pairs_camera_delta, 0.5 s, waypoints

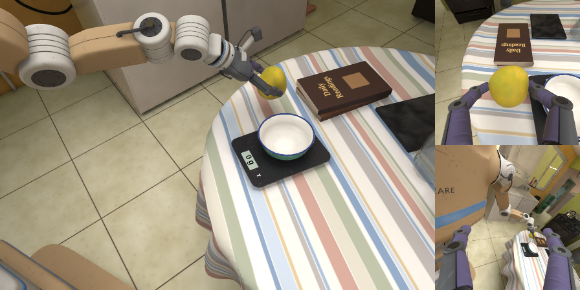R -337 50 168, 1 -56 83, 86 -42 -30, 126, tips 0 -74 146, 0 74 147. L 124 -151 769, 73 21 65, 33 71 -62, 62, tips 0 41 146, 0 -38 146. Camera 1228, -10 -62 -78

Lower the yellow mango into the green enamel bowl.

R: position x=+0 y=+0 z=+0 rotation rx=+0.0 ry=+0.1 rz=+0.0 | L: position x=-1 y=-2 z=-28 rotation rx=-0.1 ry=+0.1 rz=+0.0 grip=-15 thumb thumb_x=+0 thumb_y=-18 thumb_z=-3 index index_x=+0 index_y=+27 index_z=-6
